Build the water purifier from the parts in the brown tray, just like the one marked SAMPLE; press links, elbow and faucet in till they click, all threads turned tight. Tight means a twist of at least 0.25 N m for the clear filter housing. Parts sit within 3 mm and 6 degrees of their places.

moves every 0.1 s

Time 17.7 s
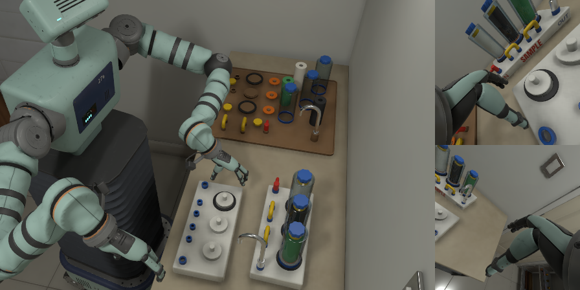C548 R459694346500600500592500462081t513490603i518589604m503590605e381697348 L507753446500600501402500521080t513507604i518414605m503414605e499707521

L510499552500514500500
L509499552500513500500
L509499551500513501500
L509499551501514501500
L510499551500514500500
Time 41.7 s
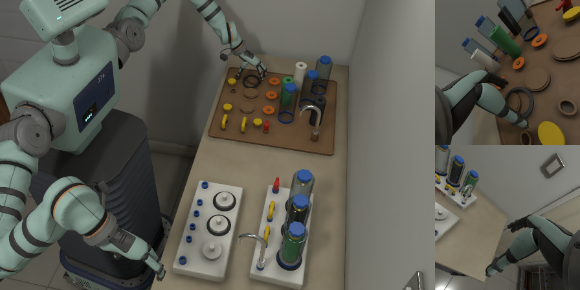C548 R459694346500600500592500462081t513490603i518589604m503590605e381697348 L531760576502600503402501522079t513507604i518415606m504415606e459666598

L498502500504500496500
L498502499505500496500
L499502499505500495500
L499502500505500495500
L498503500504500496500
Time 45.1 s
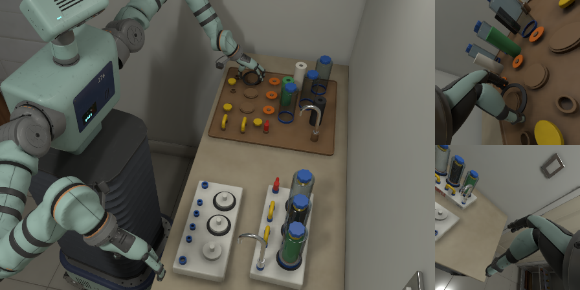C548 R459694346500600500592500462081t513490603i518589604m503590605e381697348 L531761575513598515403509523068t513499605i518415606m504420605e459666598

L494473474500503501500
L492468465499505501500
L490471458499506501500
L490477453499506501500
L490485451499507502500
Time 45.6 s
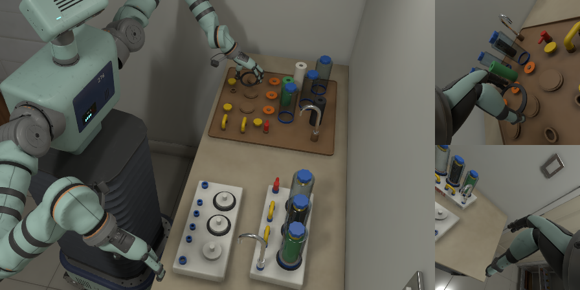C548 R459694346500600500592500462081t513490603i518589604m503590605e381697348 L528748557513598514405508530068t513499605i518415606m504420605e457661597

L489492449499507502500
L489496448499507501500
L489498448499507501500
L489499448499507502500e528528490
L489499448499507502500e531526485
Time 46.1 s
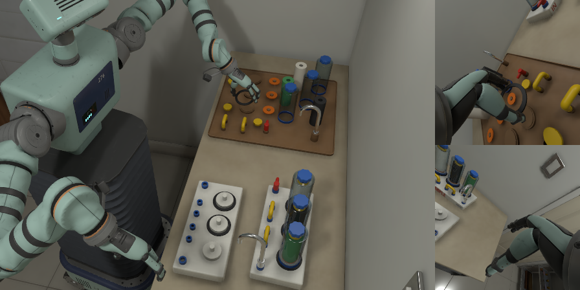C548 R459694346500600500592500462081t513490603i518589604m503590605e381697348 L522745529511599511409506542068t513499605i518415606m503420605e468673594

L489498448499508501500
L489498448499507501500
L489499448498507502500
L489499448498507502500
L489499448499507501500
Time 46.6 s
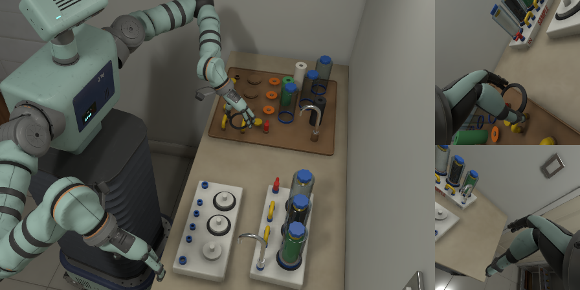C548 R459694346500600500592500462081t513490603i518589604m503590605e381697348 L516745499509599508416504554068t513499605i518415606m503420605e486689580

L489499449499507501500t501498500
L489498449499507502500
L489498448499507502500e521513454
L489499448499507501500e518511453
L489499449498507501500e513510453
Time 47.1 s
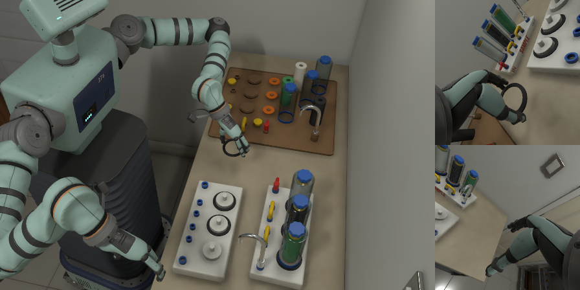C548 R459694346500600500592500462081t513490603i518589604m503590605e381697348 L510745467507600506425501566068t513499605i518415606m504420605e498698554

L489498449498507501500
L489498449499507501500
L489498449499507501500
L489498449498507502500
L490499449498507502500
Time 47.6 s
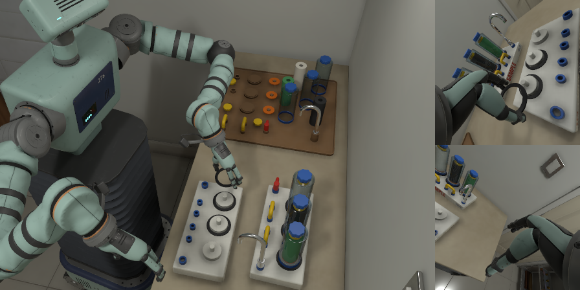C548 R459694346500600500592500462081t513490603i518589604m503590605e381697348 L504745438504600504434500575068t514499605i518415606m504420605e501701527

L490499450498507501500
L490498450498507501500
L490498449498507501500
L490498449498507501500
L490498450498507501500t499498500
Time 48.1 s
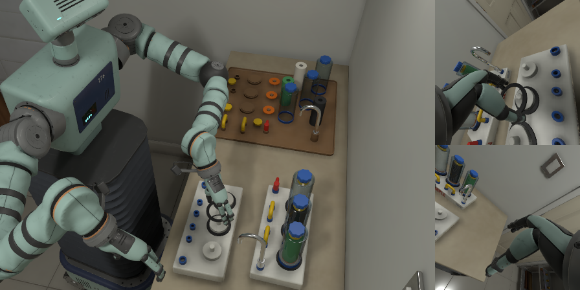C548 R459694346500600500592500462081t513490603i518589604m503590605e381697348 L498745409502600503445499583068t514499605i518415606m504420605e494702501

L491499451498507501500
L492501454498506501500
L494508468498504501500
L497514484498502500500
L500510495
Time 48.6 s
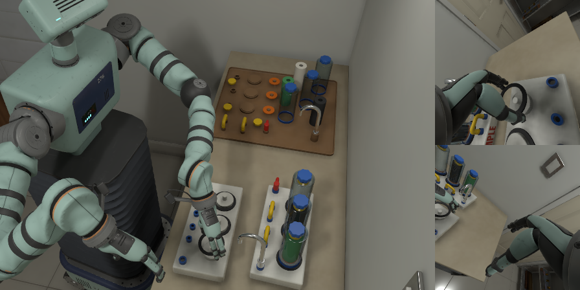C548 R459695345500600500592500462081t513490603i518589604m503590605e381697348 L494748388500600502453498588068t513499604i518415606m504420605e482702483

hold
L501499503499500500500
hold
hold
hold
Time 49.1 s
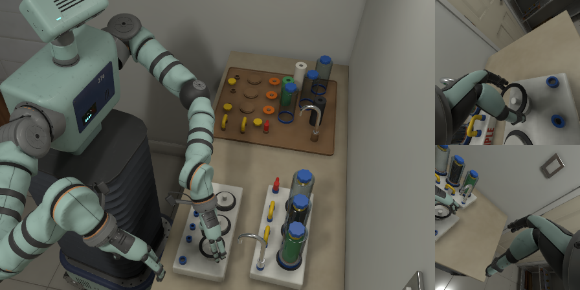C548 R459694346500600500592500462081t513490603i518589604m503590605e381697348 L494750387500600500453500588068t513499604i518415606m504420605e482703483

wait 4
L500498502
hold
hold
L499498502
hold
hold
L499501503499500502500
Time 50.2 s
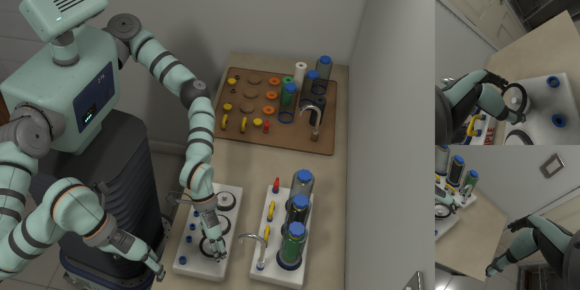C548 R459694346500600500592500462081t513490603i518589604m503590605e381697348 L494750388500600500453500588068t513499604i518415606m503420605e482703483

L499503504498500503500
L499504503498500502500
L499504502
L499505502
L499505501
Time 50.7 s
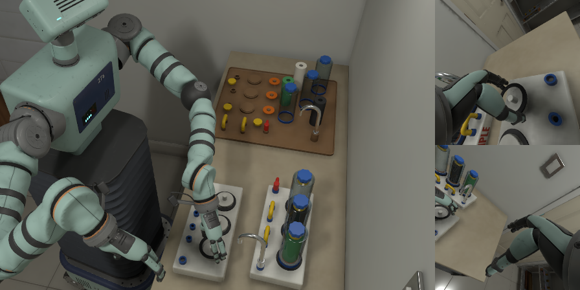C548 R459694346500600500592500462081t513490603i518589604m503590605e381697348 L494754388497600498453500588068t513499604i518415606m503420605e482705484

L499505501
L499505502
L500504502
L500503502
L499502502
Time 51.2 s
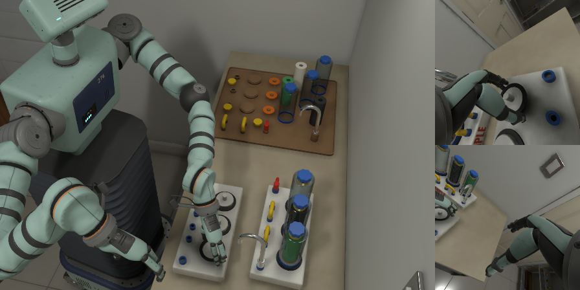C548 R459694346500600500592500462081t513490603i518589604m503590605e381697348 L494757388497600498453500588068t513499604i518415606m504420605e481707484

hold
hold
hold
L499501501
L499503501m500502500
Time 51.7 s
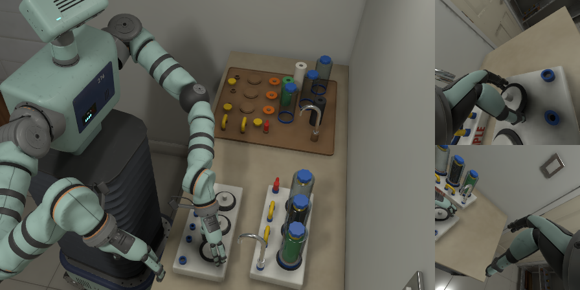C548 R459694346500600500592500462081t513490603i518589604m503590605e381697348 L494758388497600498453500588068t513499604i518415606m504420605e481707484

Lt500499500m500501500
L500499502t500501500m500499500
Lt500502500i500499500m500498500
Lt500502500i500498499m500498500
Lt500502500m500498500
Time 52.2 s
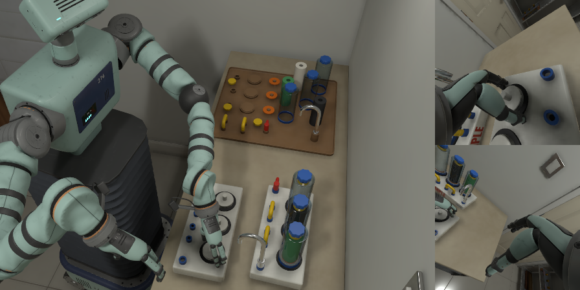C548 R459694346500600500592500462081t513490603i518589604m503590605e381697348 L494759388497600498453500588071t513501604i518415606m503418605e481708484

Lt500504500m500498500
Li500498500
L499496502i500499500
L499487502i500501500
L499476501t500497500i500501500m500503500
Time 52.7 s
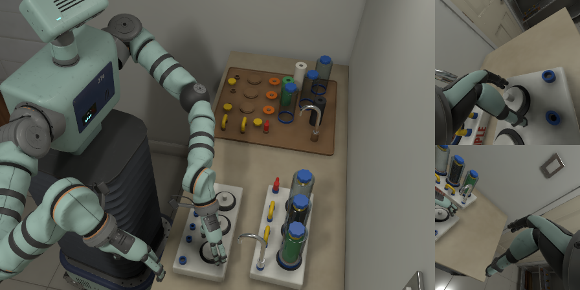C548 R459694346500600500592500462081t513490603i518589604m503590605e381697348 L494755388497600498453500588075t513505604i517416606m503417605e481707484

L499462501t500494500i500505500m500508500e508479499
L499451502i500510499m500510500e509473500
L500446505t500495500m500505500
L500449510500498501500t500495500i500502499m500503500
L504466528500492500500t500497500i501500500
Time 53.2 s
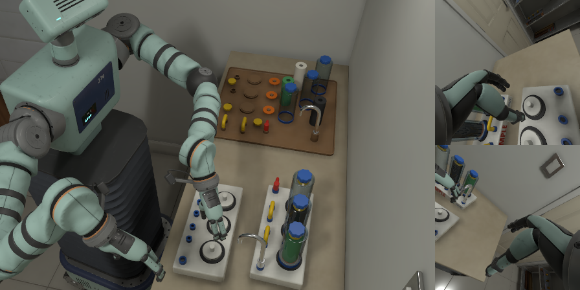C548 R459694346500600500592500462081t513490603i518589604m503590605e381697348 L494730391497600498451500587058t513496604i517425605m504426605e487694486

L508483545500486500500t500496500i500502500m500503500
L509494553501483500500t500498500m500501500
L510498555501482500500t500499500i500501500
L509500555501482501500
L509500555501483501500
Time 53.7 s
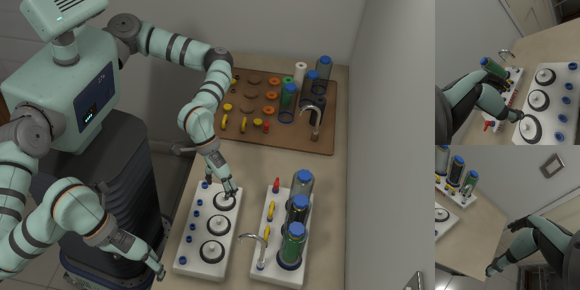C548 R459694346500600500592500462081t513490603i518589604m503590605e381697348 L499728417498600497428501569054t513494604i518427605m504427605e499692508

L509500555502483500500
L510500555502482500500
L511500555501482501500
L512500554501482501500
L514500554502482501500
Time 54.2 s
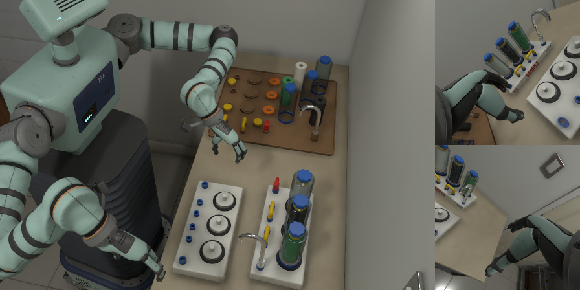C548 R459694346500600500592500462081t513490603i518589604m503590605e381697348 L506728449499600497408500539054t513494604i518427605m504427605e503688530

L515500554502482500500
L516500553501482500500
L518499553501482500500
L519500553502482501500
L520500552501482501500
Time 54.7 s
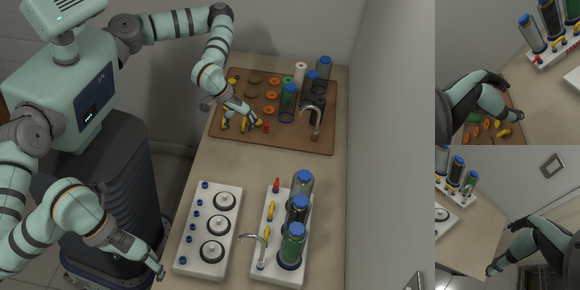C548 R459694346500600500592500462081t513490603i518589604m503590605e381697348 L516728477499600498400499506054t513494604i518427605m504427605e500682553

L522500551501482500500
L523500551501483500500
L524499550501483500500
L525499549501482500500
L525499548501482500500
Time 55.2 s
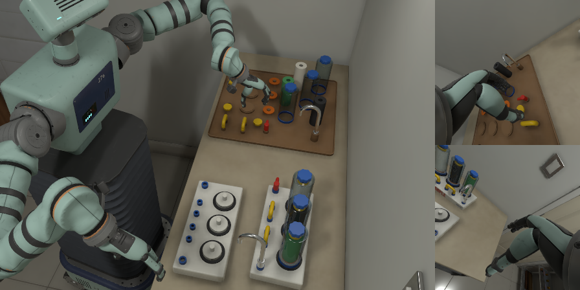C548 R459694346500600500592500462081t513490603i518589604m503590605e381697348 L530728504499600498404499473054t513494604i518427605m504427605e492677571

L525499548501483500500
L525499548501483499500
L525499548501483499500
L524503546501483500500
L522510542501485500500
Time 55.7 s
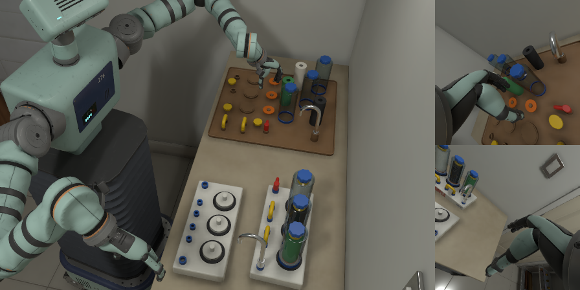C548 R459694346500600500592500462081t513490603i518589604m503590605e381697348 L544730530499600499417499444054t513494604i518427605m504427605e485675580

L514528527501490499500
L505544511
L500551502
L499549500
L498540500
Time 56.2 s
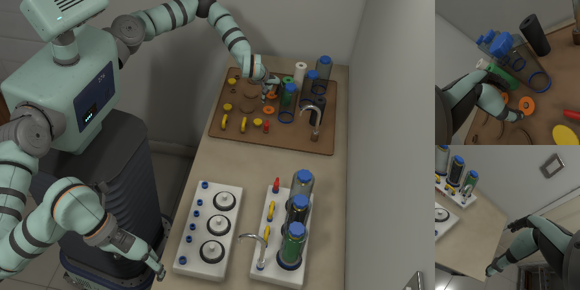C548 R459694346500600500592500462081t513490603i518589604m503590605e381697348 L547754535500600500421500439054t513494604i518427605m504427605e486685579

L498527500
L499513500
L499503500
L499499500
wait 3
L499498500
L499498499
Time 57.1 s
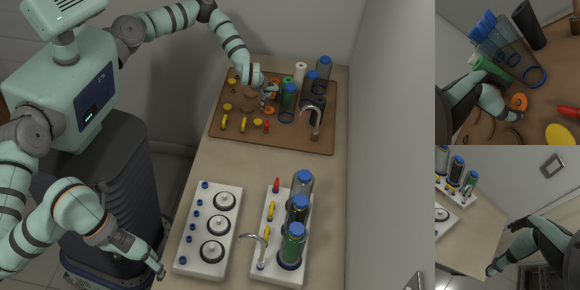C548 R459694346500600500592500462081t513490603i518589604m503590605e381697348 L547760535500600500421500439054t513494604i518427605m504427605e487689578

hold
hold
hold
L499505501
L498511501
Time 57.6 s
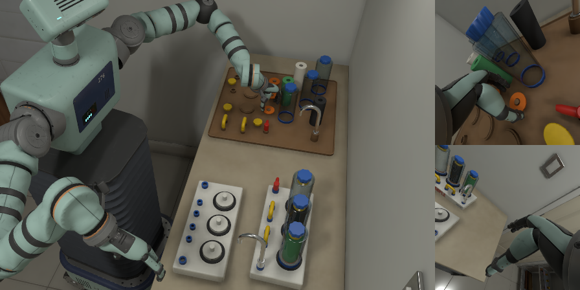C548 R459694346500600500592500462081t513490603i518589604m503590605e381697348 L546762535500600500421500439054t513494604i518427605m504427605e487690578

L498513500
L499512500
L499507501
hold
L499499500
Lt500497500i500504500m500503500
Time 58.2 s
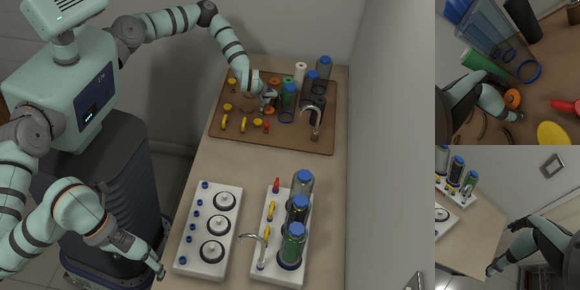C548 R459694346500600500592500462081t513490603i518589604m503590605e381697348 L546766535500600500421500439054t513494604i518427605m504427605e487693577

Lt500495500i500506500m500505500
Lm500505500
Lt500495500i500505500m500505500
Lt500495500i500505500m500505500
Li500505500m500505500
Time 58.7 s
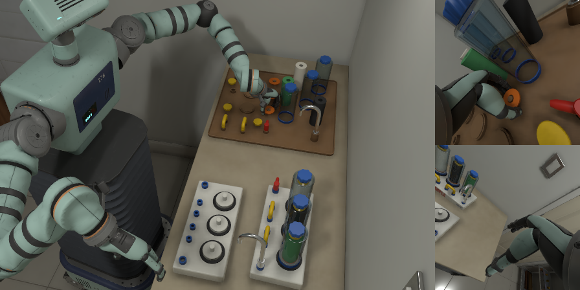C548 R459694346500600500592500462081t513490603i518589604m503590605e381697348 L546766535500600500421500439039t513488605i518435605m504435605e487693577

Lt500496500i500505500m500505500
Lt500501500i500499500m500505500
Lt500496500i500501500m500501500
hold
L499497501t500494499i500503499
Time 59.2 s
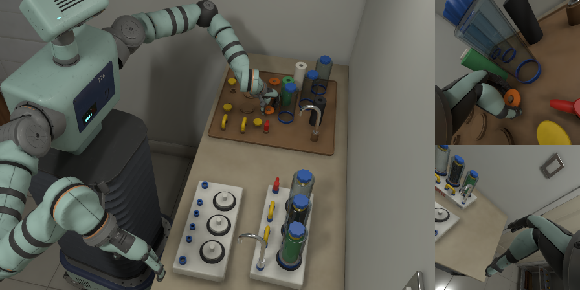C548 R459694346500600500592500462081t513490603i518589604m503590605e381697348 L546766535500600500421500439038t513487605i518437605m504436606e487693577

L499487501i500503500m500502499
L499475500
L499462500
L499452500e497474505
L499446501
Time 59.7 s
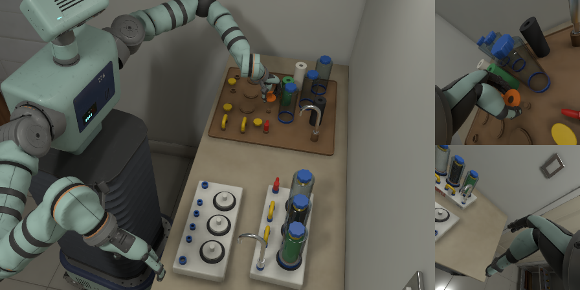C548 R459694346500600500592500462081t513490603i518589604m503590605e381697348 L546751535501600500420500439037t513487604i518437606m503436605e486684580

L498447499
L491456488500503501500
L483467475500506501500
L476482465500509500500
L471494458500511500500
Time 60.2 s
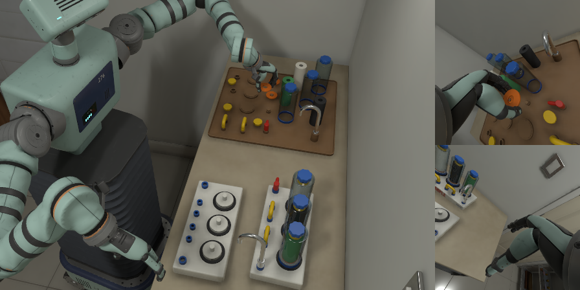C548 R459694346500600500592500462081t513490603i518589604m503590605e381697348 L538731522500600500414500448037t513487604i518437606m503436605e486676579

L470498455500512500500
L470499455500512501500
L471500454500511501500
L473499454500511500500
L476498452499512500500
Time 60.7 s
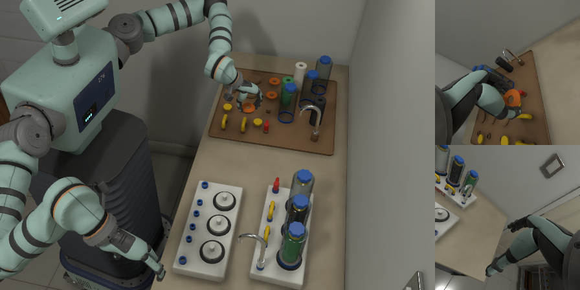C548 R459694346500600500592500462081t513490603i518589604m503590605e381697348 L523731497501600500405501468037t513487604i518437606m503436605e495678565

L477499452499512501500
L478498451500512500500
L480498451500512500500
L482499450499512500500
L484499449499512500500
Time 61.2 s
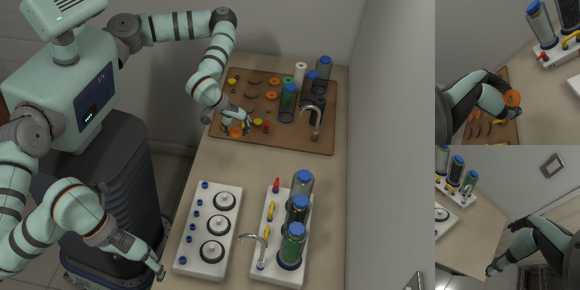C548 R459694346500600500592500462081t513490603i518589604m503590605e381697348 L513731471500600501401500489037t513487604i518437606m503436605e502679542

L486498450499512500500
L487498450499512501500e500513457
L489499449499511500500e498516458
L491500449499511500500
L492503450499512500500
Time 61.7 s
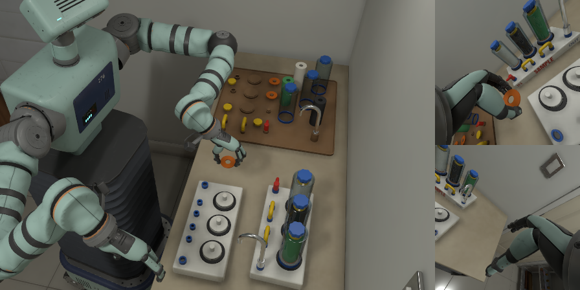C548 R459695346500600500592500462081t513490603i518589604m503590605e381697348 L506731442500600501401500510037t513487604i518437606m503436605e502684517

L492510454499511500500
L495527472499507500500
L499540490
L501538500
L500528503
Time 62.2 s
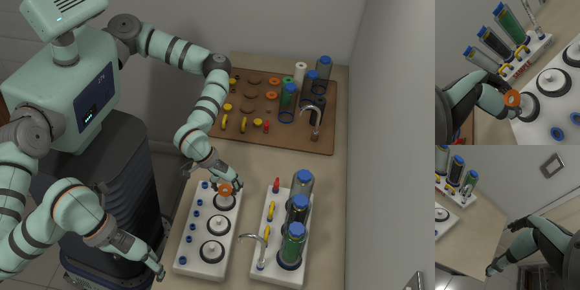C548 R459694346500600500592500462081t513490603i518589604m503590605e381697348 L504748429499600501402499521037t513487604i518437606m503436605e498697507

L500514502
hold
hold
L499499502
hold
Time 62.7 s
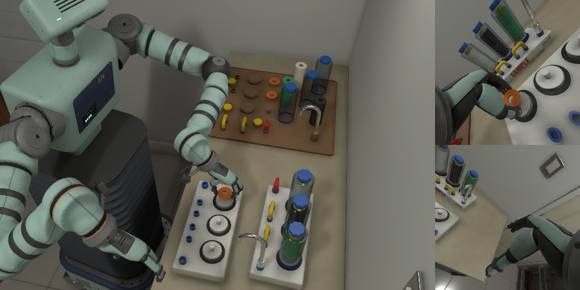C548 R459694346500600500592500462081t513490603i518589604m503590605e381697348 L504750429500600500402500521037t513487604i518437606m503437605e497699507

hold
hold
L500499502
hold
hold
L499498502
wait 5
L499500501499500500500
L499501502498500501500
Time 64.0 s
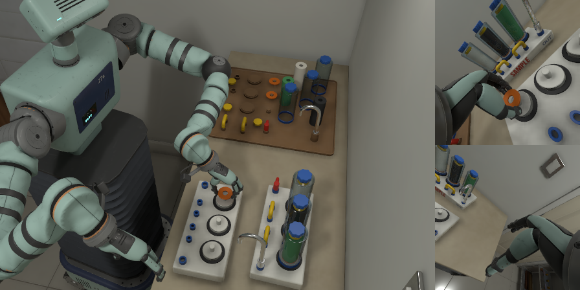C548 R459694346500600500592500462081t513490603i518589604m503590605e381697348 L504750429500600500402500521037t513487604i518437606m503437605e497700507

L500502502
L500502501
L499503501
L499504501
hold
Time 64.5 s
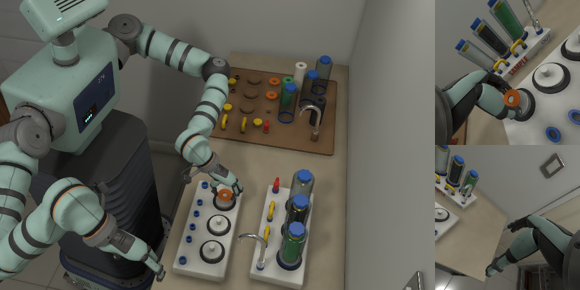C548 R459694346500600500592500462081t513490603i518589604m503590605e381697348 L504753429499600499402499521037t513487604i518437606m503437605e497701508

hold
hold
L499503502
L499507502t500497500m500501500
Lt500499500i500501500
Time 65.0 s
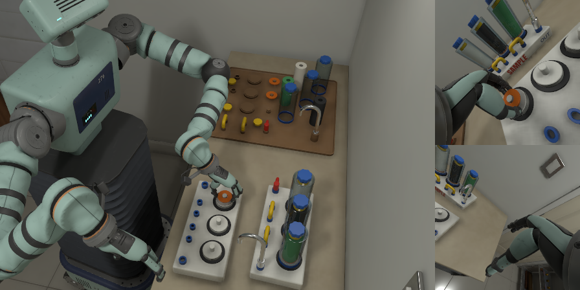C548 R459694346500600500592500462081t513490603i518589604m503590605e381697348 L504755429499600499402499521037t513487604i518437606m503437605e497703508

L500500501t500501500i500499500m500499500
Lt500501500m500498500
Lt500502500i500498500m500497500
Lt500502500i500497500m500497500
Lt500504500i500496500m500496500
